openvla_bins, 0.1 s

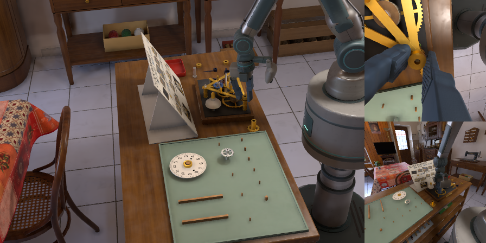R 260 -96 1977, 14 80 58, 93 8 -35, 23. Base. Camera 1242, -5 -79 -61

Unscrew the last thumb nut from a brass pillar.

128 127 130 127 95 102 1 128 128 128
